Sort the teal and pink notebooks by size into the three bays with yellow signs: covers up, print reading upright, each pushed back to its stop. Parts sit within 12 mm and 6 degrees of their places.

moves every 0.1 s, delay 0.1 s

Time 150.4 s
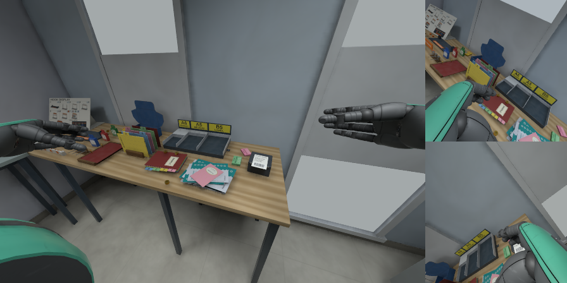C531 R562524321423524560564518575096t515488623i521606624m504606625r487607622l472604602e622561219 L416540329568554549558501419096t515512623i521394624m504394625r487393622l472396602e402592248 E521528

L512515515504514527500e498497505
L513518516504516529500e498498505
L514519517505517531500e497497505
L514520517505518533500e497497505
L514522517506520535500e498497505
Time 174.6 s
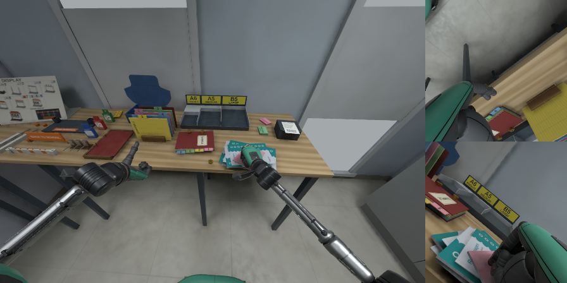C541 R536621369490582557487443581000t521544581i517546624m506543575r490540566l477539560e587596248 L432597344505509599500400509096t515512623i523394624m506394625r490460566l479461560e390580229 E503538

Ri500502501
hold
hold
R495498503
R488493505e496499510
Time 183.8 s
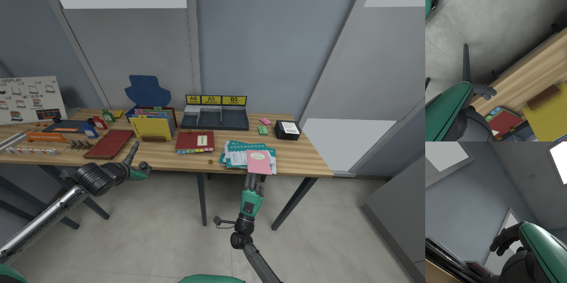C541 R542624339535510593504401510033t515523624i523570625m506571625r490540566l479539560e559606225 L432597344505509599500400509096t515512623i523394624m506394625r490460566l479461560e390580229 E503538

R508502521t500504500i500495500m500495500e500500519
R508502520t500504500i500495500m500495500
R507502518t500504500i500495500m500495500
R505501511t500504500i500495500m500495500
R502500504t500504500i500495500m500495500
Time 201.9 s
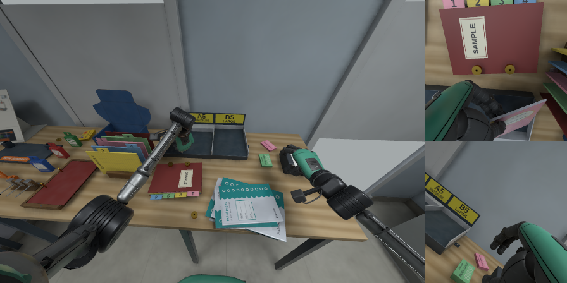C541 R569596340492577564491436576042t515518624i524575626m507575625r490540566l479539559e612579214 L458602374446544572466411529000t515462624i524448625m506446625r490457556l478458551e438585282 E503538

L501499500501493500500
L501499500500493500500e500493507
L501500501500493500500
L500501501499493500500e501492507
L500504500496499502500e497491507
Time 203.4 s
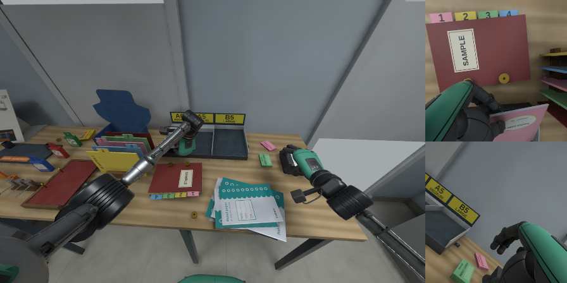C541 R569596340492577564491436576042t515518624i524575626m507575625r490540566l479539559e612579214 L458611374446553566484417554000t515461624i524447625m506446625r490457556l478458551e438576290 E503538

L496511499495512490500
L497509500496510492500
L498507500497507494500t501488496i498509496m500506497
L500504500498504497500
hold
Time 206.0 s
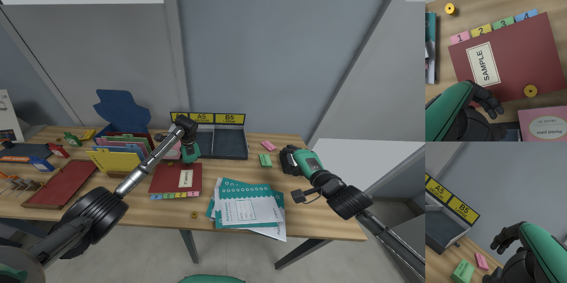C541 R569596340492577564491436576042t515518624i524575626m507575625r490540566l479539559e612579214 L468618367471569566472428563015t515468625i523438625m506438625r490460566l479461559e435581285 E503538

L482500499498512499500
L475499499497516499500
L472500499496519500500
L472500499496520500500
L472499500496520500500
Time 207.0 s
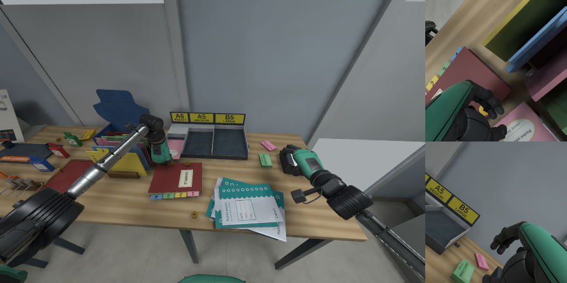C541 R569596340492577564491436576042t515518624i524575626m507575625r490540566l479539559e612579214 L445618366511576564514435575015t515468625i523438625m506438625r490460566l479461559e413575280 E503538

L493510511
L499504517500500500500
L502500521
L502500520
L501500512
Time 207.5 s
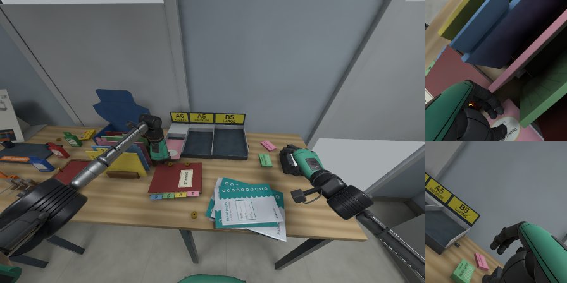C541 R569596340492577564491436576042t515518624i524575626m507575625r490540566l479539559e612579214 L442622374512577563515436575015t515468625i523438625m506438625r490460566l479461559e414572284 E503538

L500496503
L499482490
L498467480502499500500e477496489
L499466474505498500500e470494483
L500474474508497500500e470497480
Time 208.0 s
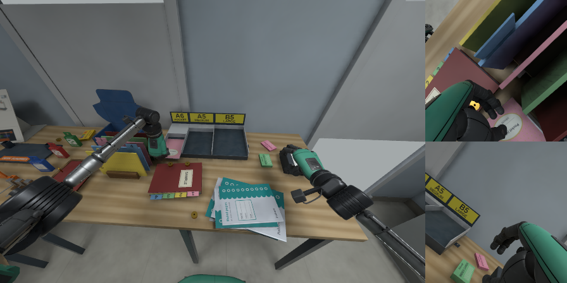C541 R569596340492577564491436576042t515518624i524575626m507575625r490540566l479539559e612579214 L442613371512575565514434574015t515468625i523438625m506438625r490460566l479461559e412570284 E503538

L502483477512495499500
L503490479515494499500
L503491480516493499500
L502492479516493499500
L502492479517493499500
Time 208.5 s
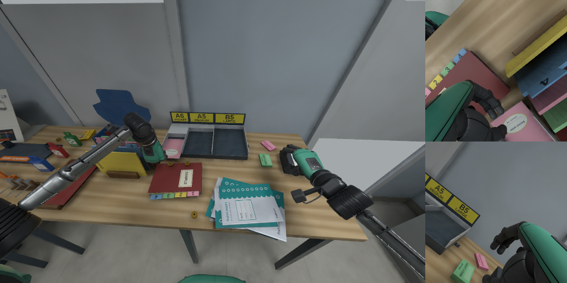C541 R569596340492577564491436576042t515518624i524575626m507575625r490540566l479539559e612579214 L443604360505558582507418557015t515468625i523438625m506438625r490460566l479461559e398571271 E503538

L503492480517494499500
L503492481517494500500
L503492481516493500500
L503492481516493499500
L503492481516494499500
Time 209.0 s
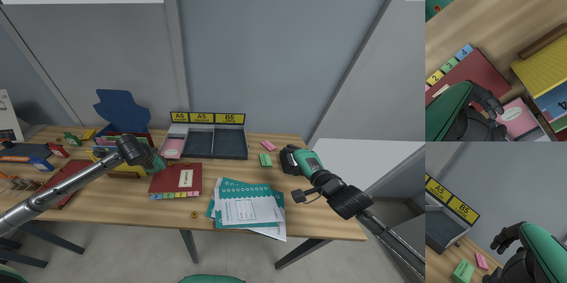C541 R569596340492577564491436576042t515518624i524575626m507575625r490540566l479539559e612579214 L444599350494531595501405531015t515468625i523438625m506438625r490460566l479461559e390570259 E503538

L502494485513495499500
L502496490509496500500
L501498495505498500500
hold
hold
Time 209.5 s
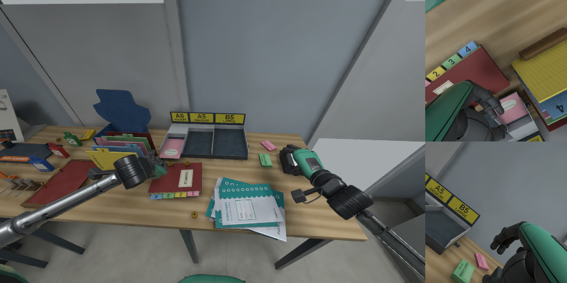C541 R569596340492577564491436576042t515518624i524575626m507575625r490540566l479539559e612579214 L444596345488514598498401514015t515468625i523438625m506438625r490460566l479461559e387570253 E503538

hold
L499499503497501500500
L499499507493503500500
L499498513488505501500
L500497518484506501500
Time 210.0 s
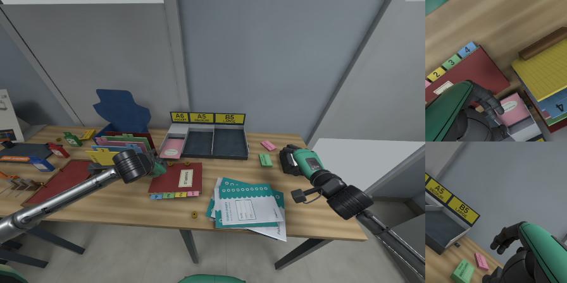C541 R569596340492577564491436576042t515518624i524575626m507575625r490540566l479539559e612579214 L444596347490520597499402520015t515468625i523438625m506438625r490460566l479461559e387570254 E503538

L500497520482507501500
L499497521481508501500
L499497521481508501500
L499497521482507500500
L500497520482507500500
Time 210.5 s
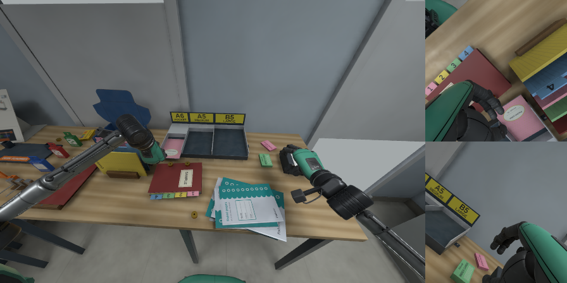C541 R569596340492577564491436576042t515518624i524575626m507575625r490540566l479539559e612579214 L444596357502550586505414550015t515468625i523438625m506438625r490460566l479461559e394569267 E503538

L500497521482508501500
L500499521482508501500
L500502519483506501500e521484529
L500511513488504500500e512485519
L499522507494502500500e503491508
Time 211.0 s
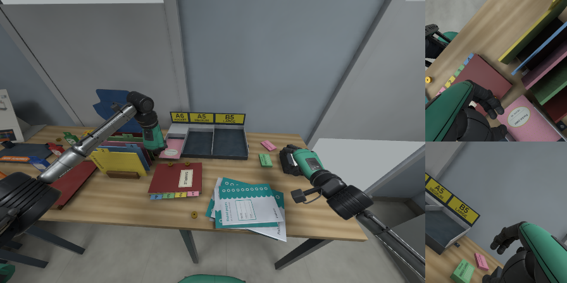C541 R569596340492577564491436576042t515518624i524575626m507575625r490540566l479539559e612579214 L445597366511575566513433573015t515468625i523438625m506438625r490460566l479461559e405565282 E503538

L499532502498501500500e500502499
L499534500
L499535500
L499534500
L496528502
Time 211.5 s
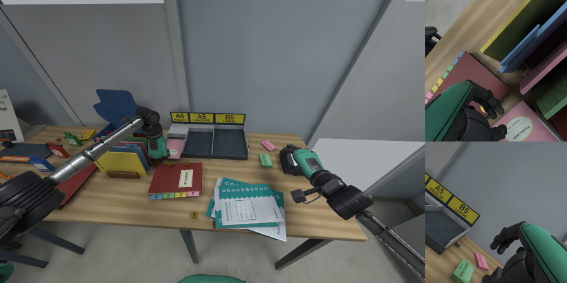C541 R569596340492577564491436576042t515518624i524575626m507575625r490540566l479539559e612579214 L444614367512577563514436575015t515468625i523438625m506438625r490460566l479461559e406565283 E503538

L492521504
L494512510
L498504516
L501499521
L502499520
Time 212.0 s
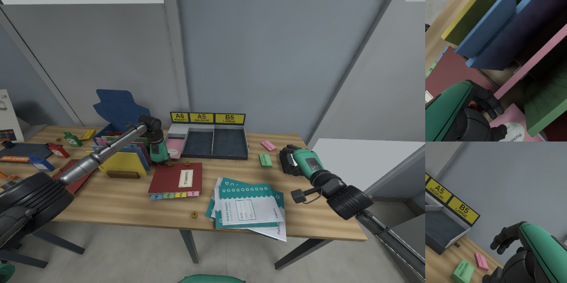C541 R569596340492577564491436576042t515518624i524575626m507575625r490540566l479539559e612579214 L442622374512577563514436575015t515468625i523438625m506438625r490460566l479461559e411566286 E503538

L502500513
L500497503
L499482490
L498468479501499500500
L499466475505498500500
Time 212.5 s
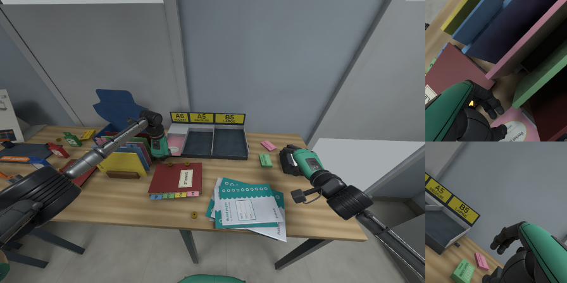C541 R569596340492577564491436576042t515518624i524575626m507575625r490540566l479539559e612579213 L443617374512576563514435575015t515468625i523439625m506438625r490460566l479461559e412565287 E503538

L500473475508497500500
L501482477512495500500
L502488478515494499500
L502492478516493499500
L502492479517493499500
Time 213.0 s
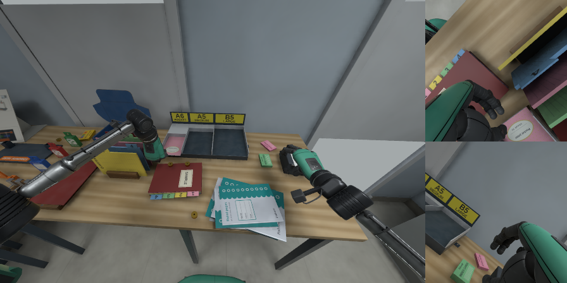C541 R569596340492577564491436576042t515518624i524575626m507575625r490540566l479539559e612579214 L443606363507562578509422562015t515468625i523438625m506438625r490460566l479461559e398565276 E503538

L503492479517493499500e482502474
L503492479517494499500e485502475
L503492480516494499500
L502492480516493499500
L502492480517493499500
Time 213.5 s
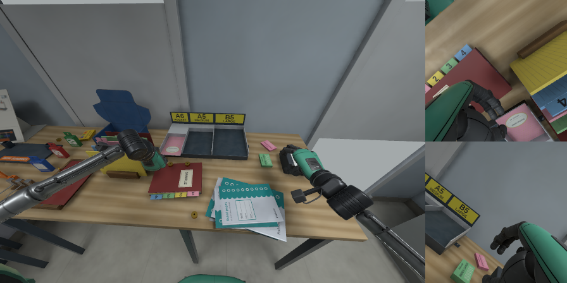C541 R569596340492577564491436576042t515518624i524575626m507575625r490540566l479539559e612579214 L444600353497537593501407537015t515468625i523438625m506438625r490460566l479461559e389565263 E503538

L503492481516493500500
L502494485513495500500
L502496490509497500500
L501498495505498500500
L500499498
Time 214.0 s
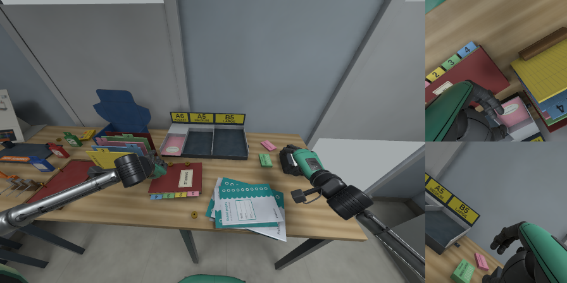C541 R569596340492577564491436576042t515518624i524575626m507575625r490540566l479539559e612579214 L444596345488515598499401514015t515468625i523438625m506438625r490460566l479461559e385565255 E503538

hold
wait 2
B498497500
B495493500
B490487500
B486482500
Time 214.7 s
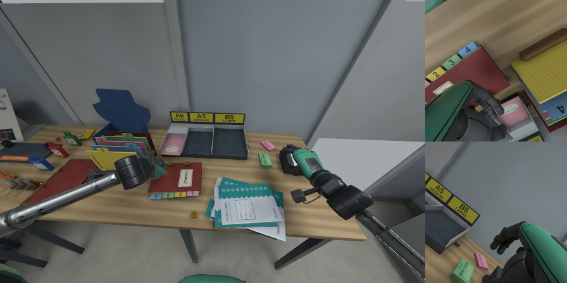C541 R569596340492577564490436576042t515518624i524575626m507575625r490540566l479539559e613579212 L444597345488514598498401514015t515468625i523438625m506438625r490460566l479461559e387565254 E503538

B483477500
B480473500
B477469500
B474465500
B472462499
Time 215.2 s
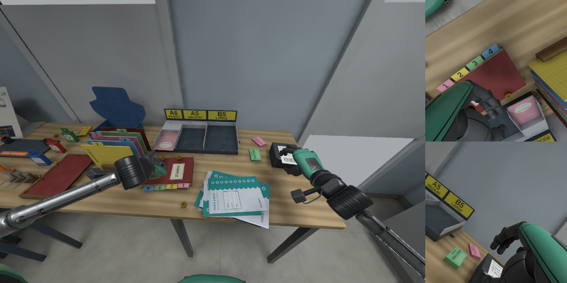C541 R569596340492577564491436576042t515518624i524575626m507575625r490540566l479539559e612579213 L444597345488514598498401514015t515468625i523438625m506438625r490460566l479461559e385565255 E503538

B470460499
B469459500
B469459500
B469459500
B469459500
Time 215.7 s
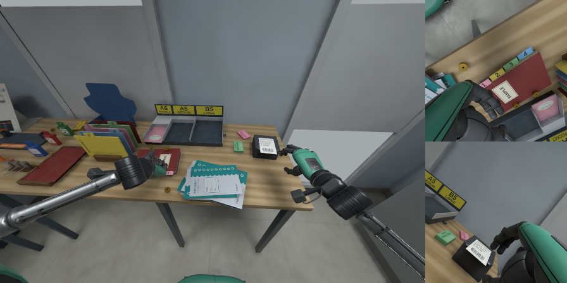C541 R569596340492577564491436576042t515518624i524575626m507575625r490540566l479539559e611579214 L444596345488514598499401514015t515468625i523438625m506438625r490460566l479461559e385565255 E503538

B470460500
B472462499
B474465499
B476468500
B479472500
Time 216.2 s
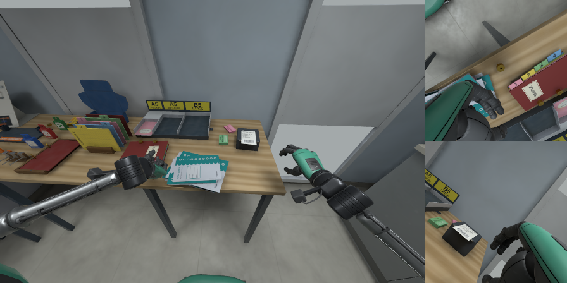C541 R569596340492577564491436576042t515518624i524575626m507575625r490540566l479539559e611579214 L444596345488514598499401514015t515468625i523438625m506438625r490460566l479461559e385565255 E503538

B483477500
B487482500
B490487500
B494492500
hold
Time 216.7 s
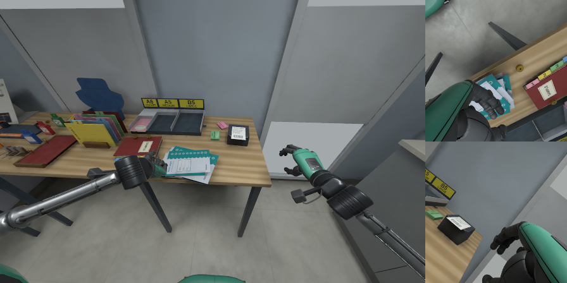C541 R569596340492577564491436576042t515518624i524575626m507575625r490540566l479539559e611579214 L444596345488514598499401514015t515468625i523438625m506438625r490460566l479461559e385565255 E503538

hold
hold
hold
hold
hold
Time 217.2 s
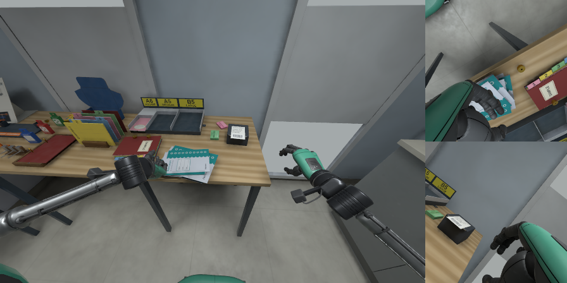C541 R569596340492577564491436576042t515518624i524575626m507575625r490540566l479539559e612579213 L444597345488514598498401514015t515468625i523438625m506438625r490460566l479461559e385565255 E503538

Rt508504501i500507500m500502501
Rt533520497i501523499m500515503r500497508l500499503
Rt550541483i502546489m499537501r498516541l499501519
Rt543558466i502554477m498565483r492563552l490527542
Rt513563456i501538478m498554480r493596525l482571531
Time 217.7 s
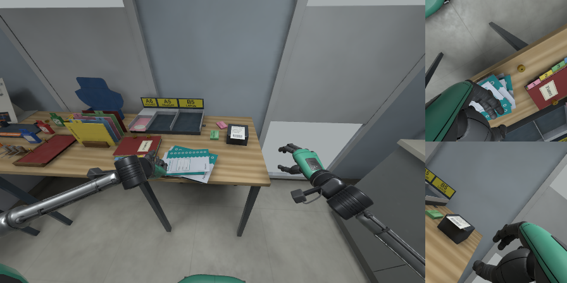C541 R569596340492577564491436576045t549537621i525601624m507593629r490538582l479538566e612579214 L444596345488514598498401514015t515468625i523438625m506438625r490460566l479461559e385565255 E503538

Rt488548465i501518485r495581493l481575506
Rt488522483i500506494m499509492l486549486
Rt491506497i498497504m499499500l497513493
Rt497491507i492472521m499469516r501488508
Rt492477513i491439527m500424510r503441515l504477512
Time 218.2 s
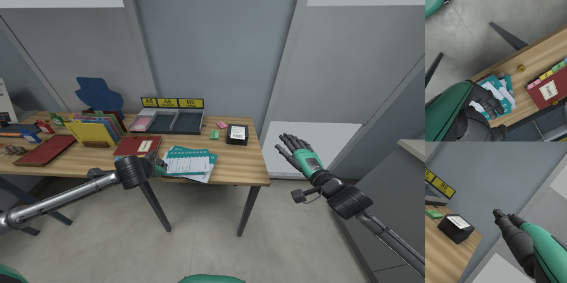C541 R569596340492577564491436576026t560602575i526639602m504646609r483638604l458617591e612579214 L444596345488514598499401514015t515468625i523438625m506438625r490460566l479461559e385565255 E503538

Rt483464511i494422516m502407472r506409486l513437503
Rt471457500i499439502m502436451r506425452l518428471
Rt472465494i501469496m502476460r503465450l513453459
Rt482478494m501496485l507488469
Rt492491497i500497499m500499495r501500493l502500488
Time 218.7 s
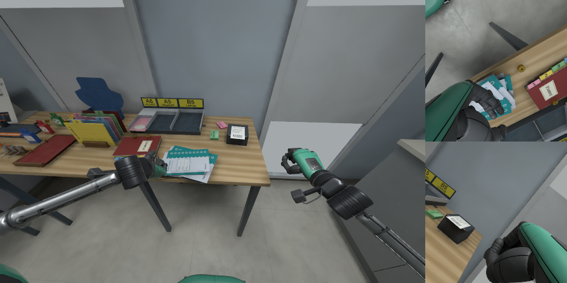C541 R569596340492577564491436576000t527550583i517551625m506544577r490540570l477538568e612579214 L444596345488514598499401514015t515468625i523438625m506438625r490460566l479461559e385565255 E503538

Rt497497498l501500494 Lt500501500i500499500
R495501502500499500500i500498500m500500499r500500499 L504502496500499500500t500506500i500493500m500494500
R487502505500498500500t499499499 L509506489501497500500t500512500i500488500m500488500
R476505511499497500500 L517512479501494500500t500516500i500484500m500484500
R464508516499495500500 L525517470502492500500t500517500i500484500m500483500
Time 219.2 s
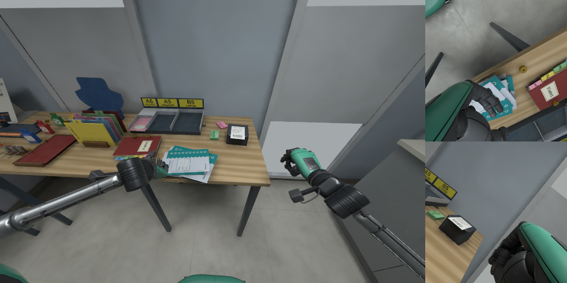C541 R567596341491577564490436576000t521545580i517549625m506544574r490540566l478538559e611580215 L446598343486514598498401513027t515474625i523432625m506432625r490460566l479461559e386567255 E503538

R456510520499494499500 L531521464502491501500m500489500
R454510520498494499500 L532522462502490501500
R454509520498494500500 L533522464502490500500
R453510520499493500500 L533524468502490500500
R453510520499493500500 L534527473502491501500
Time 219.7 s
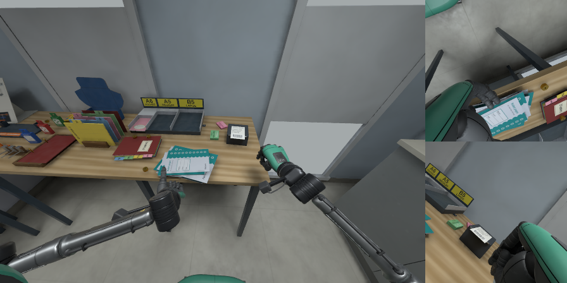C541 R545601350486579560482438576000t521544580i517548625m506544574r490540566l478538559e602589231 L460608325471510595497401510060t515491625i523416625m506416625r490460566l479461559e400584256 E503538

R453510520499493499500 L535530479501492501500
R454510521499494499500 L536533486501492500500
R454510521499494500500e474504532 L537536492501493500500
R454510520498493500500e474501532 L538538496501494500500
R454510520498493500500e472500531 L538538498501495500500
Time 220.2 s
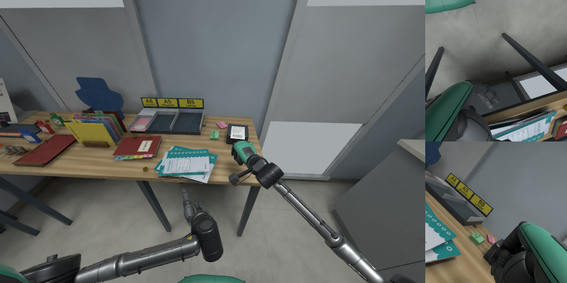C541 R521607361480580557472440575000t521544580i517548625m506544574r490540566l478538559e589595248 L478624315456507590498400506060t515491625i523416625m506416625r490460566l479461559e422597255 E503538

R453511520499494500500e470499530 L532533499501495500500
R453510521499494500500e469496530 L524524499
R455511520499494500500 L513514499500498499500
R457513519499495500500
R462517516499496500500 L500501500
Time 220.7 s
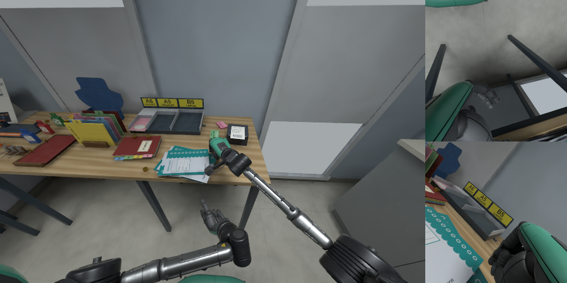C541 R496612371475582552463442573000t521544580i517548625m506544574r490540566l478538559e573593264 L493638314450505586498400504060t515491625i523416625m506416625r490460566l479461559e440602255 E503538

R467521514 L500500500499501500500
R479521509
R491516503
R499510500 L500499500
R501507499
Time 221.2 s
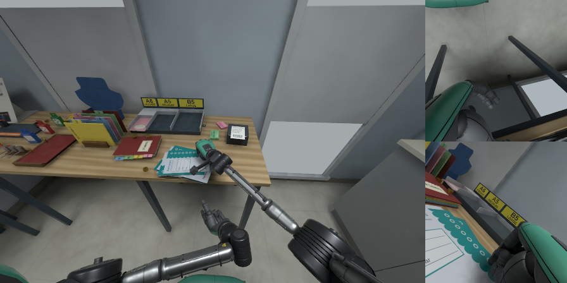C541 R483622377473582550461443572000t521544580i517548625m506544574r490540566l478538559e558592269 L493639314450506586497400505060t515491625i523416625m506416625r490460566l479461559e441602255 E503538

R501505499
hold
hold
hold
Ri500498499
R501503501 L500498501t500499500
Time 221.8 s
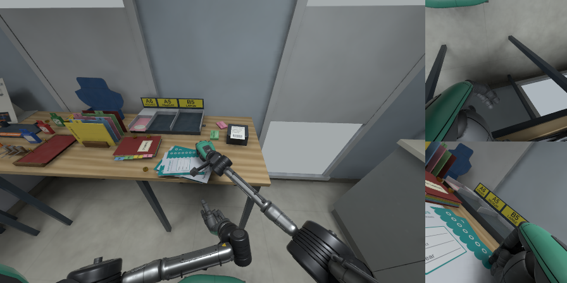C541 R482622377472582551461442572000t521544580i517549625m506544574r490540566l478538559e558592269 L493639315450505586497400505060t515491625i523416625m506416625r490460566l479461559e440602255 E503538

R502498503 L499493502t500494500i500502500m500502500
R505495507 L499488503t500497500
R510494516i501497499 L498485503t500495500i500503500m500503500
R514496524 L498486502t500501500i500501500m500501500
R516498529i500499500 L499492501
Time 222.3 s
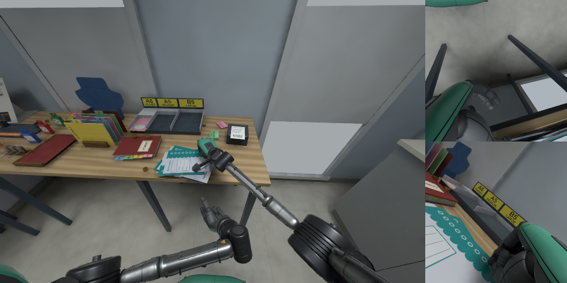C541 R485621382473582550461443572000t521544580i518546624m506544574r490540566l478538559e559590272 L492634315450506586497400505053t515486625i523418625m506418625r490460566l479461559e440601256 E503538

R515501526
R509504516i499502501
R504507503
R500504492
R502501485
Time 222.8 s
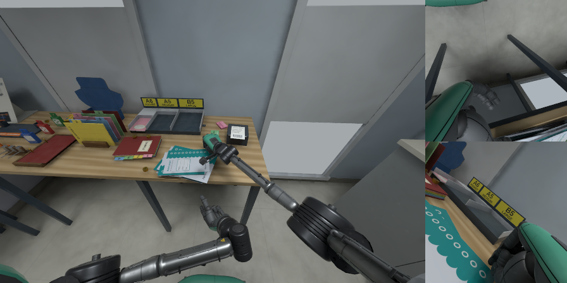C541 R490622390473582550461443572000t521544580i517547624m506544574r490540566l478538559e559583279 L492632316450506586497400505055t515488625i523419625m506418625r490460566l479461559e439601256 E503538

R506499480
R510500477
R512500477
R511500476
R509500476
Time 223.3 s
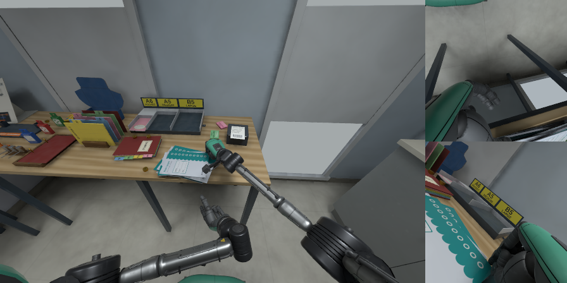C541 R494622379473582550461443572000t521544580i517548625m506544574r490540566l478538559e566590271 L492632316450505586497400505055t515488625i523419625m506418625r490460566l479461559e439601256 E503538

R508500475
R506500475
R505500476e513507482
R504500481e511504486
R502500487
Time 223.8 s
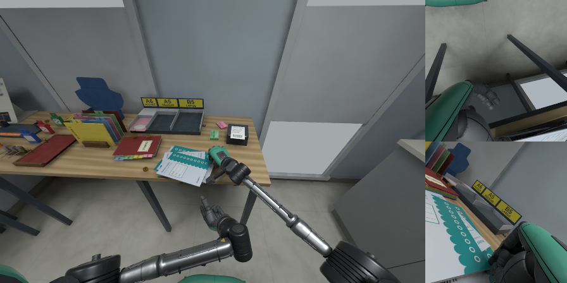C541 R498622367473582551461443572000t521544580i517548625m506544574r490540566l478538559e574595260 L492632316450505586497400505055t515488625i523419625m506418625r490460566l479461559e439601256 E503538

R501500494
R500500498
hold
hold
R501492500 L501495503500498500500t500497500i500504500m500504500
R505484500 L501490507500496500500t500496500i500505500m500505500
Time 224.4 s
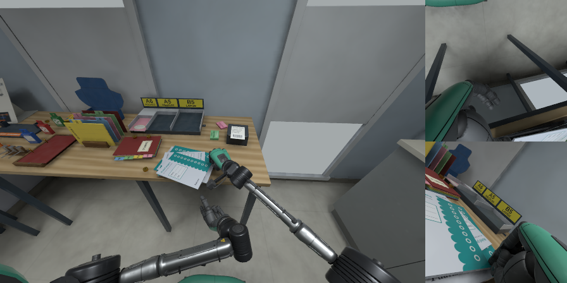C541 R498622364473582550461443572000t521544580i517548625m506544574r490540566l478538559e576596257 L492632316450505586497400505054t515488625i523419625m506418625r490460566l479461559e439601256 E503538

R516474499 L500484514500493500500t500496500i500505500m500505500
R529471497500501500500 L499481519500491500500t500496500i500505500m500505500
R538473492501503500500 L494486522500493500500t500496500i500505500m500505500
R543480487501505501500 L489494521t500495500i500505500m500505500
R545486483501507501500 L485499520t500495500i500505500m500505500
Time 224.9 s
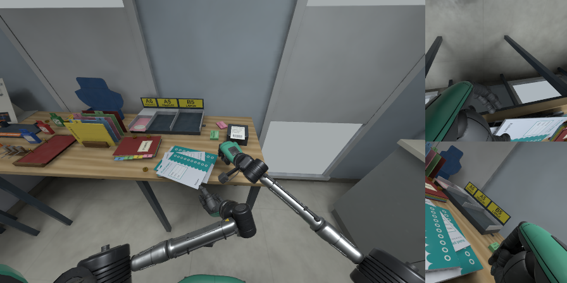C541 R511610362474582552463442573000t521544580i517548624m506544574r490540566l478538559e586592256 L490626324440506580497400505040t515482625i523427626m506427625r490460566l479461559e444600260 E503538

R545488482502508500500 L485500518t500495500i500505500m500505500
R545489481502508500500 L486500518t500495500i500505500m500505500
R546489481502508500500 L488501517t500495500i500505500m500505500
R547490481502508501500 L493501511t500494500i500505500m500505500
R547490481502509501500e523487467 Lt500494500i500506500m500505500
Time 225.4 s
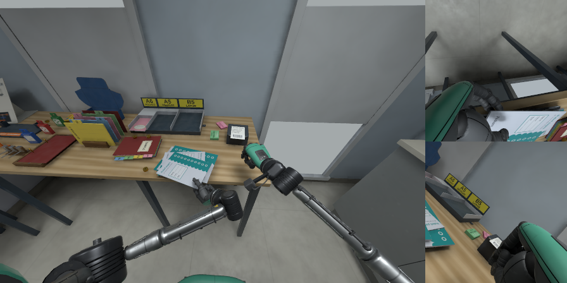C541 R535603352481580557474439575000t521544580i517548624m506544574r490540566l478538559e600590240 L483626333440506580497400505024t515474625i523435626m506435625r490460566l479461559e440598263 E503538

R547490481502509500500e521485467 Lt500494500i500506500m500505500
R547490481502508500500e518485466 Lt500494500i500506500m500505500
R546490481502508501500 Lt500494500i500501500m500505500
R545490482502508500500 Lt500494500m500505500
R537492486501507500500 Lt500494500m500506500
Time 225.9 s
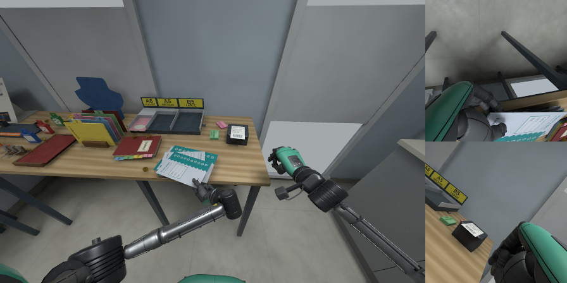C541 R559598343488577562486436576000t521544580i517548624m506544574r490540566l478538559e610582222 L483626334440506580497400505008t515465625i524441626m506442626r490460566l479461559e439598264 E503538

R526495490501505500500 Lt500494500m500500499
R514498495 Lt500497499i500503499m500501499
Lt501491496i499506498m500505497r500500499l500500499
Lt501486493i499509497m499511495r500500497l500500497
Lt502483492i499509496m499512494l501500497
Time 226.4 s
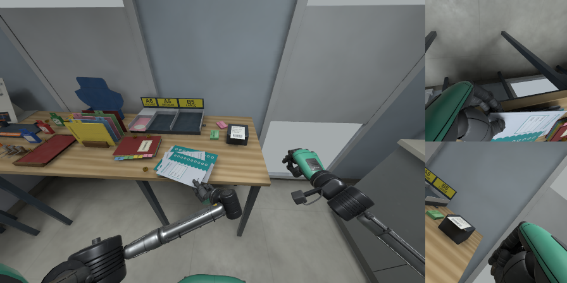C541 R569596339492576564490436576000t521544580i517548624m506544574r490540566l478538559e613578213 L483626334440506580497400505000t516459624i523444625m506444625r490460565l478461558e439598264 E503538

L500499500501500500500i499508497m499511495r500500497
L500497499502500501500r500500497l501499498
L500494499503500502500i498506498l500500498
L500489499506500504500r500500497l500500498
L500485498508500506500l500500498
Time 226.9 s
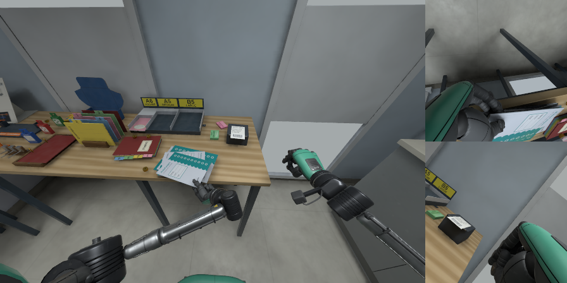C541 R569596339492576564490436576000t521544580i517548624m506544574r490540566l478538559e612578213 L483624333440502580499400502000t516459623i523444624m506445625r490460561l479460555e439598264 E503538

L500484498509500507500m500509495r500499497l500499498
L501484499509502506500
L502485500508505505500
L503486502507508504500t500482493r499499498l500499499
L506488504505511503500
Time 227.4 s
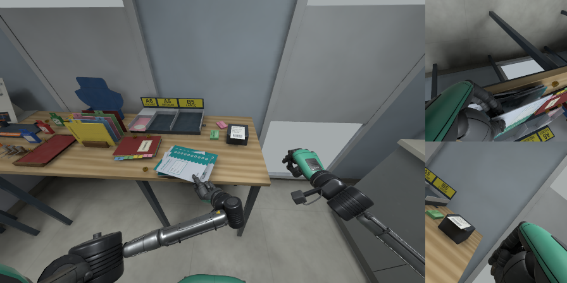C541 R569596339492576564490436576000t521544580i517548624m506544574r490540566l478538559e612578213 L484615333445484582509401487000t516460624i523444624m507446624r490459558l479459552e438597266 E503538

L507490506503514502500
L509491507502517501500r500498499l500500499
L509491507501519500500
L509491508501520500500
L509491508501519500500
